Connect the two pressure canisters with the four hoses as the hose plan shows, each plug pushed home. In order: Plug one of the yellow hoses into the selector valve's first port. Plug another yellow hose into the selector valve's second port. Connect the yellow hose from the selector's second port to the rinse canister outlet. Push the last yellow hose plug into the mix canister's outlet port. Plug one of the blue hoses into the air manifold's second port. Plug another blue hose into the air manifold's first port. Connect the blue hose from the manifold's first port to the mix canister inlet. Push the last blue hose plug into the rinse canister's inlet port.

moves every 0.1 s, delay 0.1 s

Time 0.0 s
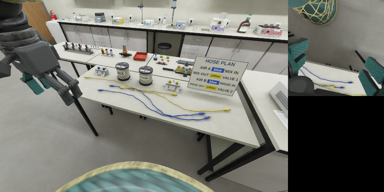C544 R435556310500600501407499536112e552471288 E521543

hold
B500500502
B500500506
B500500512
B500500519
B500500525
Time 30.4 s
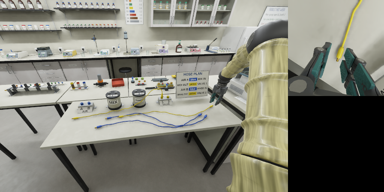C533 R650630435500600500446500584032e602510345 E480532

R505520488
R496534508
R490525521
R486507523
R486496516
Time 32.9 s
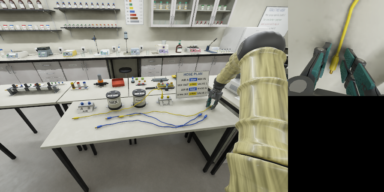C533 R646644440501600500446500584032e602517351 E480532

hold
hold
hold
R498498499500500500468
R498497499
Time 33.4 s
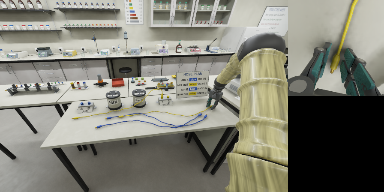C533 R646645440500600500446500584032e602519351 E480532

hold
hold
hold
hold
hold
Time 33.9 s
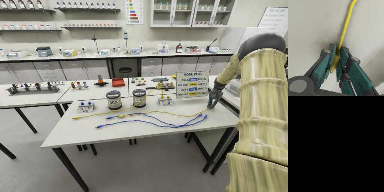C533 R647644440500600500446500584014e603519352 E480532

hold
hold
hold
hold
R499498499
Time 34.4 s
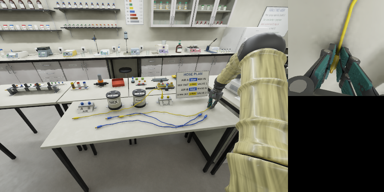C533 R647644440500600500446500584014e602519351 E480532

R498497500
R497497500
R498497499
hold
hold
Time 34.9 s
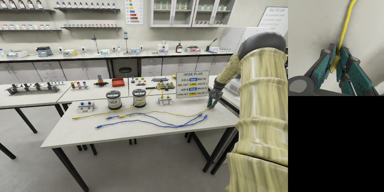C533 R646643440500600500446500584014e602518351 E480532

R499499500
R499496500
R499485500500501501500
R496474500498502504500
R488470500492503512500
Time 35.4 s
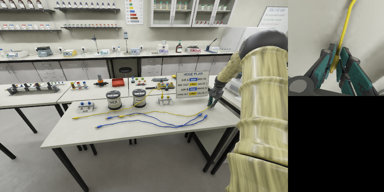C533 R646639440498600500447499585014e602517350 E480532

R480473501488505519500
R474479502488507522500
R468484503488508523500
R464485502489509523500
R461486502490510523500
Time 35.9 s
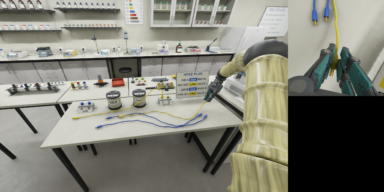C533 R632627441463591482457500590014e608523350 E480532

R458486502491511524500
R457487503492512524500
R455488503494513523500
R455488503495515522500
R453488504496516522500
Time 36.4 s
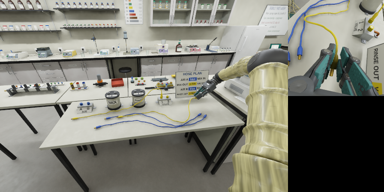C533 R608621442425564483478500598014e614531349 E480532

R453489504498517521500
R453490505499518520500
R454491505500520519500
R455492506502521518500
R456493506503522516500
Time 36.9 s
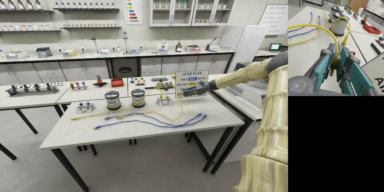C533 R584615446406531510511500599014e624530340 E480532

R457493507503523514500
R458495508504523513500
R461498510505524511500
R467502513504523509500
R478507515503519506500e521540495
